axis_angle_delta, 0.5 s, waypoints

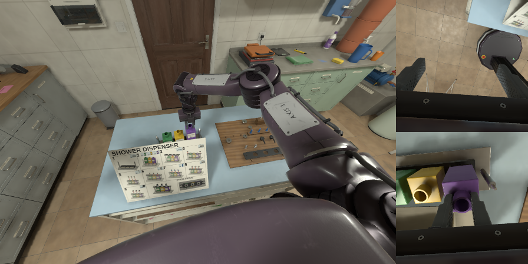R 609 -125 176, 1 0 -100, -8 -100 0, 26. L 326 486 456, 0 0 -100, 0 -100 0, 110. Base. Head -17 52. Camera 128 -20 753, 59 -19 -79, -30 -95 0

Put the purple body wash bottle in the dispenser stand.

right position: -0.9 -0.8 -0.3; rotation: 0.68 -0.72 -0.16 6.0; gripper: 0.0
left position: 0.0 0.0 0.0; rotation: 0.91 -0.38 -0.13 0.1
base: 0.0 0.0 0.0
head: 0.2 0.0
